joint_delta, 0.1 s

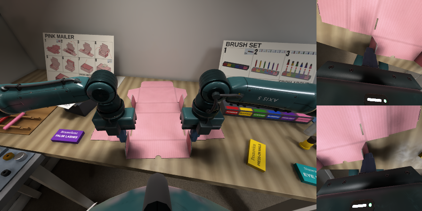R joints 84 42 -85 122 -92 91 -101, 363 -122 847, 0 4 -100, 2 -100 -4, 0. L joints 84 41 -85 122 88 -91 81, 362 117 847, 0 -4 -100, 1 -100 4, 0. Torso joints 285. Base. Head 0 42. Camera 113 -1 1220, 74 0 -67, -1 -100 0

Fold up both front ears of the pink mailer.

R467499500497478452497501 L468499500502470548501500
